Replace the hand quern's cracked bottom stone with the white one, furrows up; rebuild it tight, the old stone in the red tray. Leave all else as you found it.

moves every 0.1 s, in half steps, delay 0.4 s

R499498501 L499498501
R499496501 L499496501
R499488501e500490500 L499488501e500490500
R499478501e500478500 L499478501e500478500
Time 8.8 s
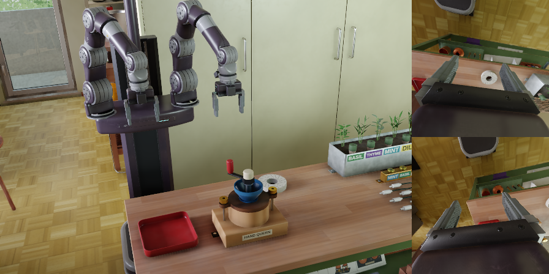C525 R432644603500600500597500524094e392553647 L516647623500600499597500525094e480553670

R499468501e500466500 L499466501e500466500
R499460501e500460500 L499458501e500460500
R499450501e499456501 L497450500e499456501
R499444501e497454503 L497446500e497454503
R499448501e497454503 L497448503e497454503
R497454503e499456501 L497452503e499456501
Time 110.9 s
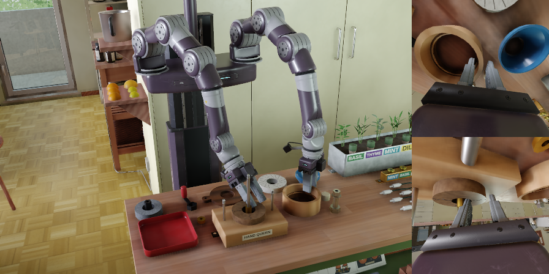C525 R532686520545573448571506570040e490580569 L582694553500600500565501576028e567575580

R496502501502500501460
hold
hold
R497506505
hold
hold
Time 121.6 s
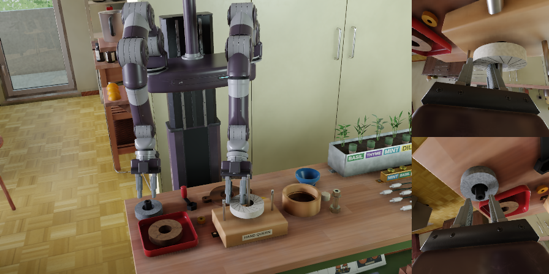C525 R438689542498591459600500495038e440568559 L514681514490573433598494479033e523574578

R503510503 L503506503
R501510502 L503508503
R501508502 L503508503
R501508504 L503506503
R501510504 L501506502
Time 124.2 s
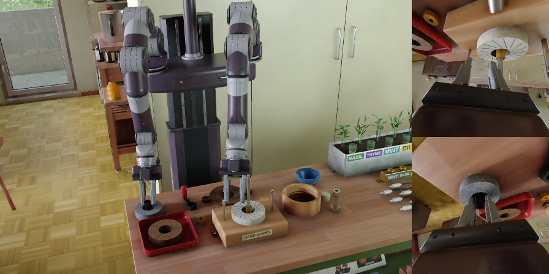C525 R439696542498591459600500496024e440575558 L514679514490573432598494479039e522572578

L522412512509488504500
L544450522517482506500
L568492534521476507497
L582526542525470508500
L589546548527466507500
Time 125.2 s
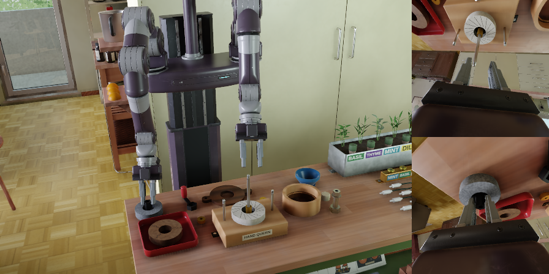C525 R439696542498591459600500496024e440575558 L531654523499585447600503502039e532543584

L586552549525462508500
L570540541519470505500
L546526531512482503500
L529516522508488500500
L524512519506490500500
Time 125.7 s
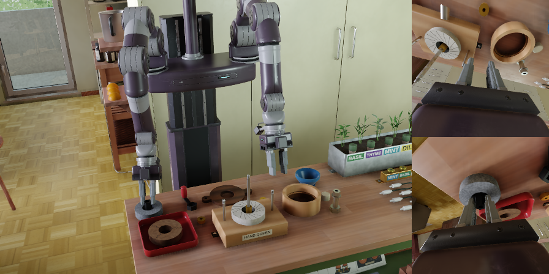C525 R439696542498591459600500496024e440575558 L554669536506595469593506537031e545551581

L523512514506490502500
L525512515506490502500
L522514518506490502500
L520512520504490501497
L513508514
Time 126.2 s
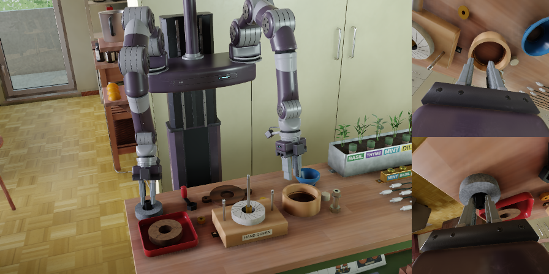C525 R439696542498591459600500496024e440575558 L565676543506598481584505554031e554555577

L505502505502498501500
Le512494476
Le510492478
Le512492478
Le512492478
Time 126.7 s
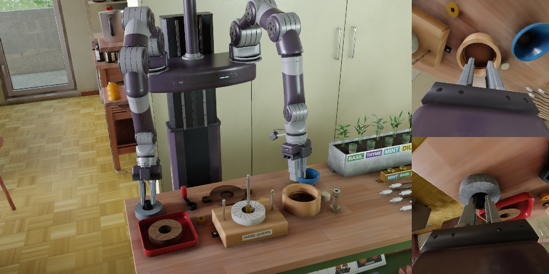C525 R439696542498591459600500496024e440575558 L570680547506599486579504561028e558558577

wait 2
L509500506501494502500
L519504513505490503500
L538520522511482505500
L551532528514476508500
L549534527513476507500
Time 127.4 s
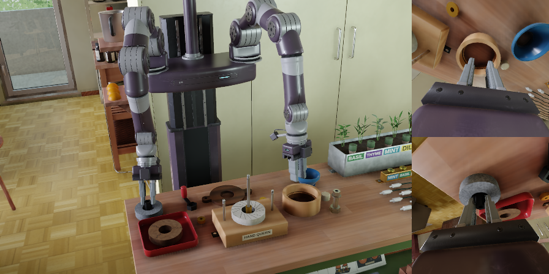C525 R439696542498591459600500496024e440575558 L571680547505599487579504561028e558558577

L538526522511482505500
L519516513508490502500
L507504506502496501500
L499498502
hold
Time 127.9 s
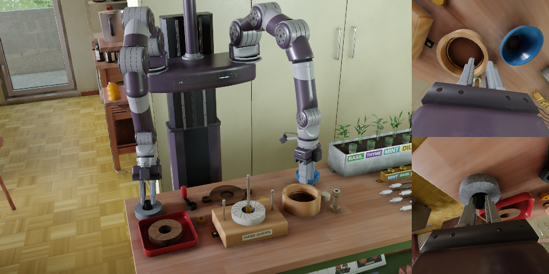C525 R439696542498591459600500496024e440575558 L580686552501600496568502573028e566565578

hold
hold
L499502502
L499506502
L499508502
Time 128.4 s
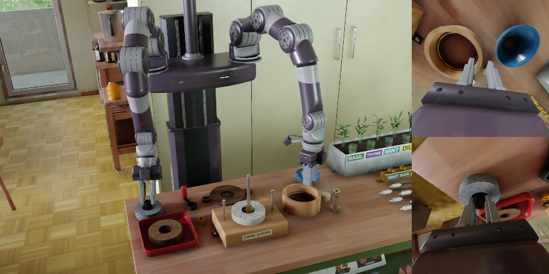C525 R439696542498591459600500496024e440575558 L582688553500600499565501576028e569567579

L499510502
L498510501
L498510499
L499510502
L499510502
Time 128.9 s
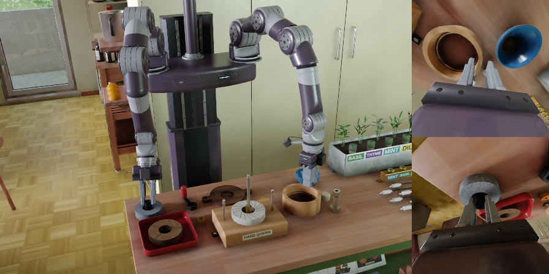C525 R439696542498591459600500496024e440575558 L582689553500600499565500576028e569569579

L499510502
L499510502
L499508502
L499504502
hold
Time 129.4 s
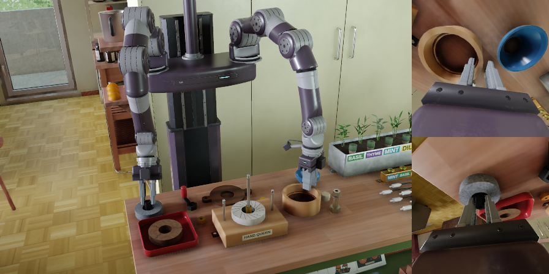C525 R439696542498591459600500496024e440575558 L582692553500600499565500576028e568572579

hold
L499498502500500500472
hold
hold
hold
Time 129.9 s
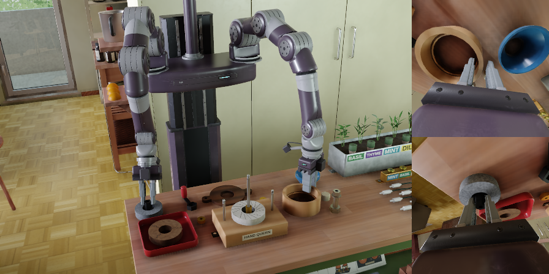C525 R439696542498591459600500496024e440575558 L582694553500600499565501576028e568574578

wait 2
L499490502
L499480502
L498462499
L494444498500500500500
L486420492
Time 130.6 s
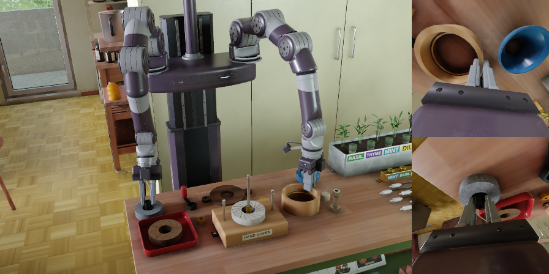C525 R439696542498591459600500496024e440575558 L582694553500600500565500576009e568574578

L474406487
L460402477
L447406472
L437412465
L430420461
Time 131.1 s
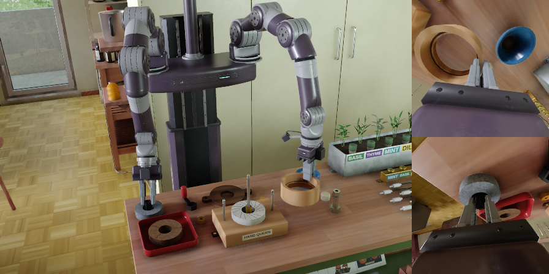C525 R439696542498591459600500496024e440575558 L581683552500600500565500576009e567563579

L424428459
L422430459
L422428457
L424428458
L420434457
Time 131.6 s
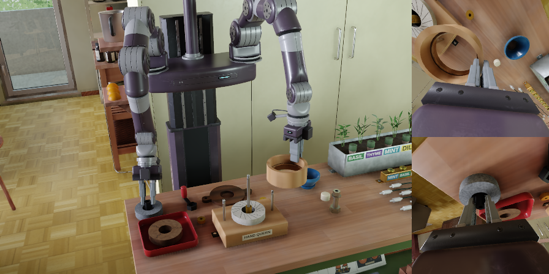C525 R439696542498591459600500496024e440575558 L565659543501600500565500576009e555544579

L420446457500500500500
L428482459
L440524468
L461566482
L482592491
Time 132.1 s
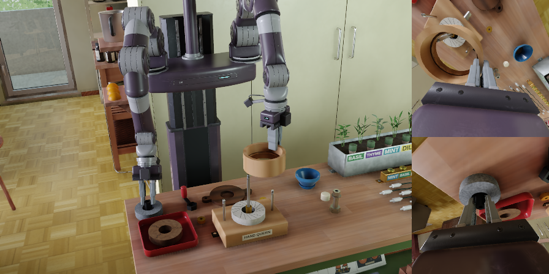C525 R439696542498591459600500496024e440575558 L545642532500600500565500576009e541534579

L496608501
L499608502
L501594504
L501576504
L501548504
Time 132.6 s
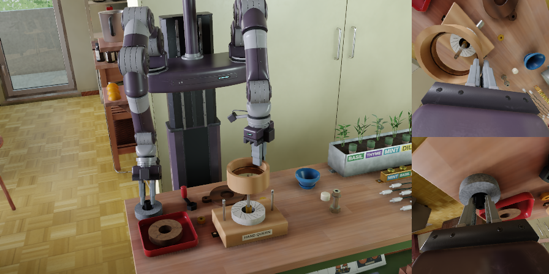C525 R439696542498591459600500496024e440575558 L534655525501600501565499576009e533545574

L501526502
hold
hold
hold
L501500502498500501500
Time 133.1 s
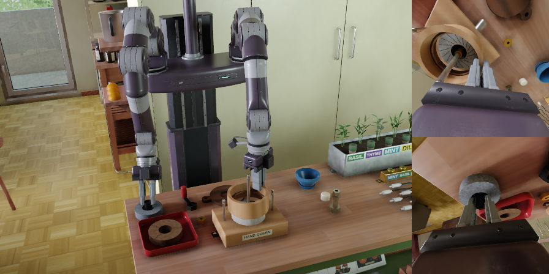C525 R439696542498591459600500496024e440575558 L534675525501600500565499576009e533563569

L501504502
L501508502
L499508502
L499508502499500502500
L501510502
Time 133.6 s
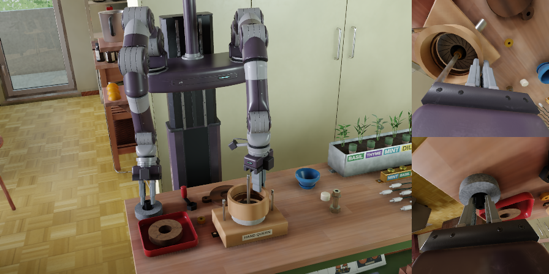C525 R439696542498591459600500496024e440575558 L534676526500600500565500576009e533564569

L501510502
L501508502
L499508502
L499510502
L501508502
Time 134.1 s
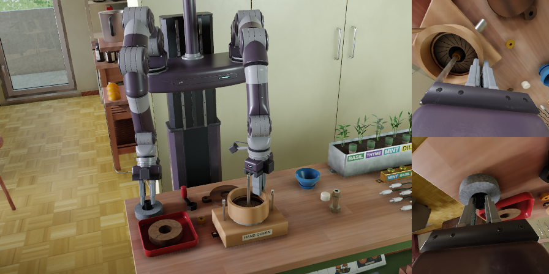C525 R439696542498591459600500496024e440575558 L534679526500600500565500576009e533567569

hold
hold
R501496502 L499498504500500500519
R501490502
R502478501
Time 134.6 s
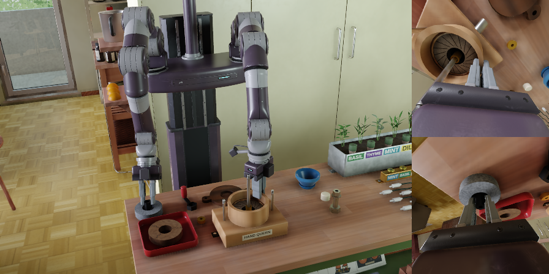C525 R439696542498591459600500496023e440575558 L534682525500600500565500576009e533570569

R506458500500498500500 L501496502
R516438496500496500500 L501492502
R537420491500488500500 L503482503
R560412483498480501500 L505468503
R581420476498472501500 L517448505500506500500
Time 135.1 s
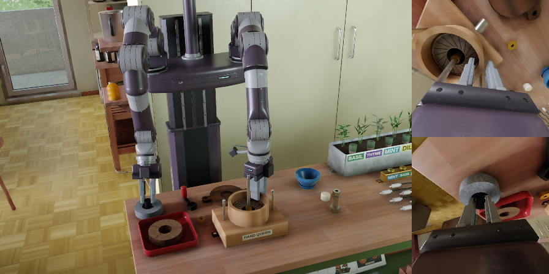C525 R439693542498591459600500496023e440573558 L534682525500600500565500576028e533570569

R596432471500468500500 L531438506500512500503
R603438469501470498500 L560454507500518500500
R603440469498470499500 L586482512500522500500
R604442467498472499500 L602506514500524500500
R606442468498474499500 L608518514500526500500
